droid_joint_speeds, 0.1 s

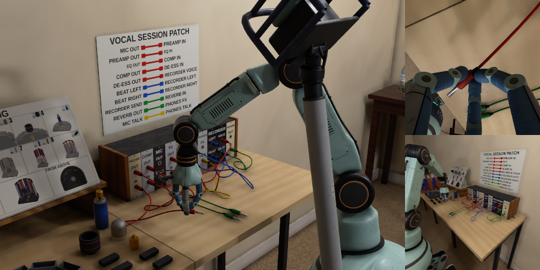R joints -40 12 106 -10 54 96, 339 283 84, 0 0 -100, 63 -77 0, 6, tips 0 -15 146, 8 7 144, -5 7 143. Torso joints 131. Base. Camera -597 1187 782, 65 -68 -33, -72 -69 0

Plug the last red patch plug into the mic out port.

[0.27, -0.07, -0.29, 0.09, 0.28, -2.10, 0.84, 0.000, 0.031, -0.030, -0.021, -0.021, -0.030, 0.030, -0.020, -0.030, 0.000, 0.000, 0.000, 0.00]
